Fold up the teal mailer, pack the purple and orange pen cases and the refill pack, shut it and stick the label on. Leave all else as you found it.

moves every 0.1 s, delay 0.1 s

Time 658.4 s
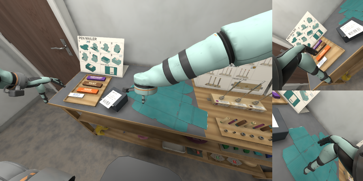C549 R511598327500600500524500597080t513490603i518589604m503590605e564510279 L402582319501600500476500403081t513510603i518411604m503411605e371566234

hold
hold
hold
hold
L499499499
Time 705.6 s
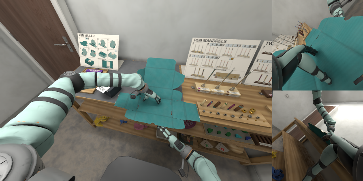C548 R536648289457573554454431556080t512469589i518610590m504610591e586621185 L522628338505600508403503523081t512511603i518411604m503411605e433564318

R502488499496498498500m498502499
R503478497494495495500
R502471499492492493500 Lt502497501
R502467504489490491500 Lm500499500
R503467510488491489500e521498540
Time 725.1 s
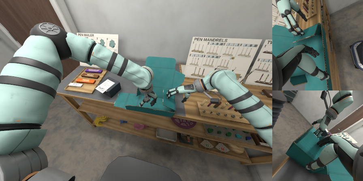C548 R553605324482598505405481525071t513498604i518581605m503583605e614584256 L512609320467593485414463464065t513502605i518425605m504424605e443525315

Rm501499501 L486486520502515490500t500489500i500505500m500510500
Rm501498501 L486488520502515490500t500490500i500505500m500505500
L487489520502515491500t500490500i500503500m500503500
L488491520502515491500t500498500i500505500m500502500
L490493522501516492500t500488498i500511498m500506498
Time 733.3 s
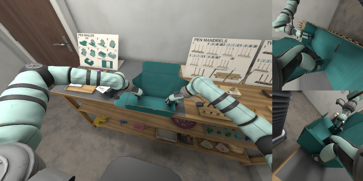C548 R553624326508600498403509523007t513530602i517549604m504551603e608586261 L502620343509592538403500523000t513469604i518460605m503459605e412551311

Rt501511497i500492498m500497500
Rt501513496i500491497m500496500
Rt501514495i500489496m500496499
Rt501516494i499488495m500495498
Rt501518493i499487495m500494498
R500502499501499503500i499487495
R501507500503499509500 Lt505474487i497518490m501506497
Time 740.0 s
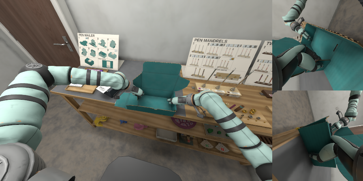C548 R555625332495587550401488511006t521526604i517544604m504546603e609603245 L502620343509592538403500523000t512469604i518460605m504458605e413551312

R502510497
R502514497
R502516497507497501500
R502516497
hold
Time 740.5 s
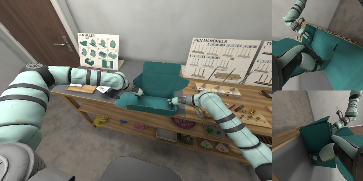C548 R555626332495587549401488511005t520527604i517544604m504546603e609603245 L502620343509592538403500523000t512469604i518460605m504458605e413551312

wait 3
R502514498
hold
hold
L502499500
hold
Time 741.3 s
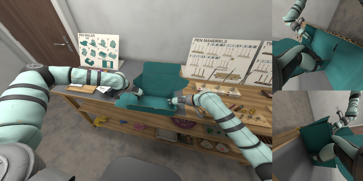C548 R555626332495587549401488511005t519527604i517544604m504546603e609603246 L502620343509592538403500523000t512469604i518460605m504458605e413551312

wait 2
Rt497510497i500497499 Lt504484494i498511495m500504498
Rt499502500i500499500 L502501500t501497499i500502499m500501500
Rt500499500i500501500m500501500 Lt500501500i500499500m500499500
Rt500499500i500502500m500502500 L502501500t500501500i499499500m500498500
Rt499499499i500503500m500503500 Lt500501500i500498500m500498500
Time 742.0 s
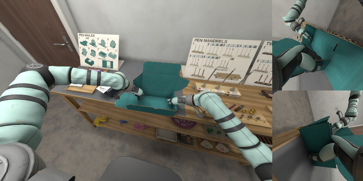C548 R555626332494587549401488511008t520524605i517545604m504546603e609603245 L502620343509592538403500523001t512472604i519459605m504457605e413551312

Rt499499499i500503500m500503500 Lt500502500i500497500m500497500
Rt497494500i500510501m500509501 Lt500507500i501489500m500490500
Rt495488500i500516501m500515502 Lt500512500i500484501m500488500
Rt495485500i500520501m500516502 L501499500t500516500i499482500m500485500
Rt496483500i500520500m500518501 Lt501521500i499481500m500483500
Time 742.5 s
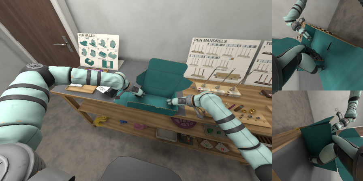C548 R555626332493586551401487509030t516516604i517559605m504559605e608604245 L502620343509592538403500523021t512480604i519446605m504446605e413551312

Rt498483500i500519500m500519500 Lt501519499m499487500
Rt499485500i500516500m499518500 Lt501515499m499492500
Rt499491500
Ri500505500m500506500 Lt501504499
Lt501500500
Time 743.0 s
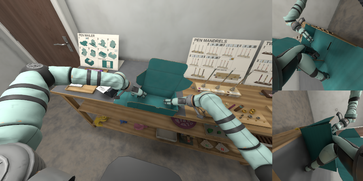C548 R555626332493586551401487509078t513494605i518584605m503584605e608604245 L502620343509592538403500523059t513502604i518430605m503431605e413551312

Rm500501500 Lt501498500
Lt501496500
Lt501495500
Lt501495501
Lt500495501
Lt500495501
hold
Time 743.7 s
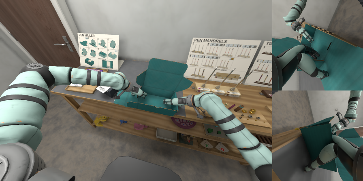C548 R555626332493586551401487509079t513494605i518585605m503585605e608604245 L502620343509592538403500523053t513496604i518430605m503430605e413551312

R502511499 Lt500497500
R502506499
R502501498 L501497499t500498500
R501497498 L501491497
R500490497502500501500 L500487495
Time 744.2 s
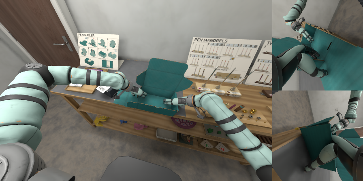C548 R555626331493585552401487509079t513494605i518585605m503585605e608603243 L502619343508592538403499523050t513493604i518430605m503430605e413551311

R499479495496501500500 L499484492t500501500
R498468494488502500500 L498483490t500499500
R498459496482502500500 L497483491
R496460498480501499500 L496484492501500499500
R489471498481501498500 L494485492503499499500
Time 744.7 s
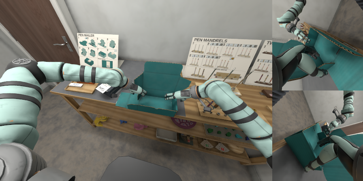C548 R554611329495594534401490514079t513494605i518585605m503585605e613592251 L501610339509592539403500523049t513492604i518430605m503430605e409546310

R480483499485501498500 L491486493505497498500
R470493501492500499500 L488488494507496496500
R466501504 L486490496509495495500
R468510505500500500500 L486491497510494495500
R475519504 L488491499510495496500
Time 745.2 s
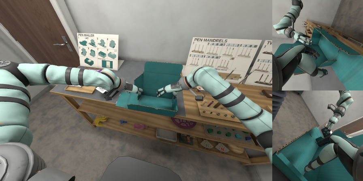C548 R540606330497599516401495516079t513494605i518585605m503585605e608582265 L495604337511585551401503516049t513492604i518430605m503430605e401544304

R488528501 L491492503508496497500
R498533500e490523493 L495492506505497498500
R501532499 L499493508503499499500
R501529498 L501494508
R500522498 L501497504
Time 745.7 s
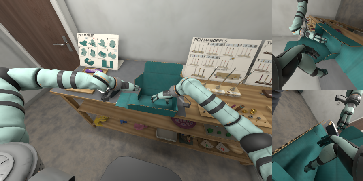C548 R535623331497599516401494516079t513494605i518585605m503585605e601591264 L491600340512579560401506511049t513492604i518430605m503430605e395546300

R500516499
R500513499
R501512499
R503511500
Rt503505502i500498501m500499500
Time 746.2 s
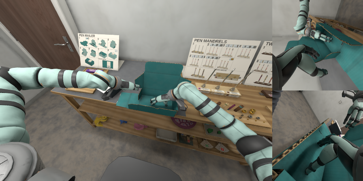C548 R535628331499599517401496516080t509490603i517585605m503585605e600595264 L492599342512578561401506511049t513492604i518430605m503430605e397546301

R505510501t503511503i500494501m500497500
Rt503518504i500489502m500494500
Rt503519504
Rt503517503
Rt502515503i500495500 L502500501
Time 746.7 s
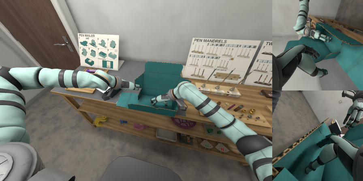C548 R535628331499599517401496516075t510492604i517580607m503580605e600595264 L492600342512579561401506511049t513492604i518430605m503430605e397546302

Rt502512503i500498500m500501500
Rt502510502i501501499m500503500 L502499501
Rt502507502i501502499
Rm500503500 L502499501
Rt502508502m500501500
Rt502510503i501500500 L502499506500501500500
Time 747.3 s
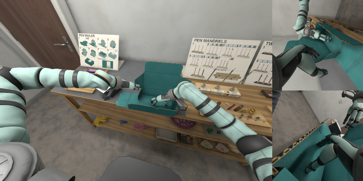C548 R535628331499599517401496516077t510491604i517580607m503583605e600595264 L492600342512579561401506511049t513492604i518430605m503430605e397546302

Rt502513503i500498500m500498500 L503498512500503500500
L500498517500503501500
Rt502513503 L495498520500502501500
L494499523500502501500
Rt502511503i501499500 L496500526500502502500
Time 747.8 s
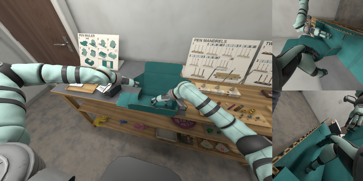C548 R535628331499599517401496516076t510492604i517580607m503581605e600595264 L491600349514579560401506515049t513492604i518430605m503430605e398543303

Rt503510503m500501501 L500501527500502502500e513489508
Ri501500500 L504502526501502502500e515496510
L508502523501502502500e516502511
Rt502512503i500498500m500499500 L512501520500502502500
Rt502514503i500497500 L514500515500502502500
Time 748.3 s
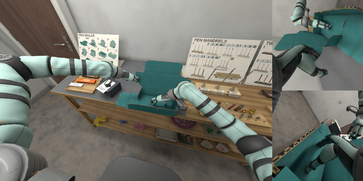C548 R535628331499599517401496516076t510492604i517580607m503582606e600595264 L491601363514579560402503519049t513492604i518430605m503430605e406540307

L514499510501501502500
L511498507501501501500
L507498504
Lm500498500
Rt503513503i501498500 Lm500497500
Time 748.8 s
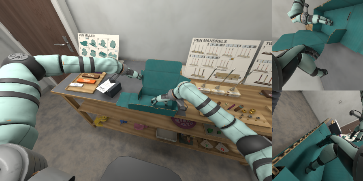C548 R535628331499599517401496516076t510492604i517579607m503581606e600595264 L497601368514579560403500522048t513492604i518430605m504432605e411542311

Ri501499500 L494499494500499500500
Rt503512503 L485498485500498499500
L483498477499497498500m499497499
L486498472499497498500
L493499470499498499500m500499500
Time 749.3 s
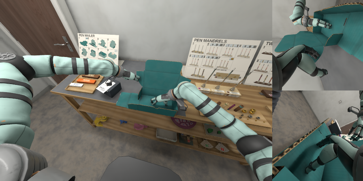C548 R535628331499599517401496516076t510492604i517579607m503581606e600595264 L491600362514579560402502520049t513491604i518430605m504430605e405539307

L499499470499498499500m500501501
L502500479
hold
hold
hold
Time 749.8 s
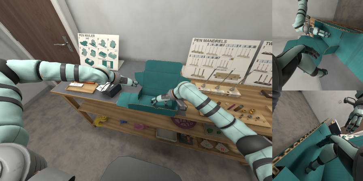C548 R535628331499599517401496516076t510492604i517579607m503581606e600595264 L489600350513579560401504517049t513491604i518430605m503430605e399539302

L495499492494497501500t500501500i500498500m500499500
L488499484489494502500t500507500i500493500m500493500
L486500481487494502500t500512500i500488500m500488500
L486500481487494503500t500516499i500485500m500484500
L486501481486494503500t500517496i500483496m500483497
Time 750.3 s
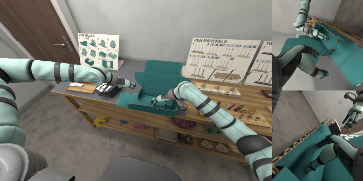C548 R535628331499599517401496516076t510492604i517579607m503581606e600595264 L485600344508586550401504509062t513497605i518423605m503423606e396536299

L487501480486494503500t500517494i500484493m500484494
L488502478487493503500t500517491i500486491m500484491
L488502476488493503500t497517489i500483488m500482488
L488502476487493504500t499512490m500488491e493491490
L488503476487493504500t501506494i500491493m500493495
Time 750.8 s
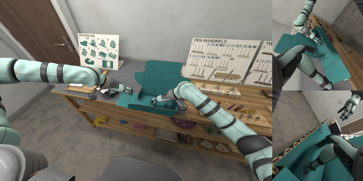C548 R535628331499599517401496516076t510492604i517579607m503581606e600595264 L476602331499596528400500496081t512525596i518399597m503397596e391533294

L488503476487493504500t502502497
L488503477487492504500t501501499i500498498
L489507478488493503500
L491512480490494503500
L495519486493496502500
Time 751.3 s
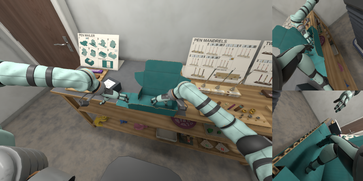C548 R535628331499599517401496516076t510492604i517579607m503581606e600595264 L468604317490599504402491483081t513531589i518390590m503390592e388530288

L500525493
L503526498
L505524500
L507521502
L508517504
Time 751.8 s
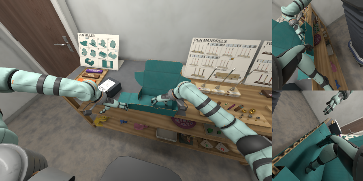C548 R535628331499599517401496516076t510492604i517579607m503581606e600595264 L468617312489599498403488480081t513531589i518390590m503390592e389536292

L506509503
hold
hold
L501499500
L502499501
L507499504
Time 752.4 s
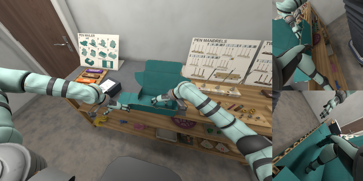C548 R535628331499599517401496516076t510492604i517579607m503581606e600595264 L470622313489599498403489480081t513531589i518390590m503390592e392538296

L511499509
L508499517500504500500
L504499525500508500500
L504499528500510501500
L508499529500511501500m500499499
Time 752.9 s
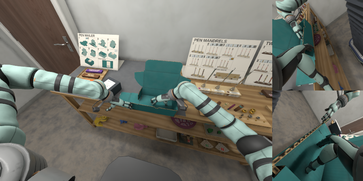C548 R535628331499599517401496516076t510492604i517580607m503581606e600595264 L472622320489599498402488487081t513531589i518390590m504390592e395539300

Rm500501500 L513499529500513500500
L517498527500515500500m499499499
L521498524500516500500m498499499e525510518
L524499520501516500500
L526499515501515500500
